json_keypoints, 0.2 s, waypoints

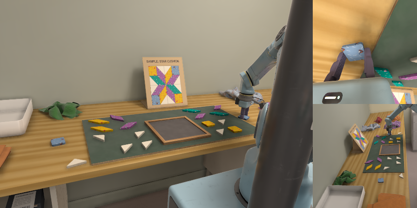R 544 -375 17, 0 0 -100, -45 89 0, 46. Base. Camera -214 424 405, 87 -37 -32, -38 -92 4
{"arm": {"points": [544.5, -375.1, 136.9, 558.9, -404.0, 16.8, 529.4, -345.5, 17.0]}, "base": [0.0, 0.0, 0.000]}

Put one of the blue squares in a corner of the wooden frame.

{"arm": {"points": [544.6, -374.4, 153.4, 558.8, -402.6, 33.3, 530.0, -345.5, 33.5]}, "base": [0.0, -0.1, 0.000]}
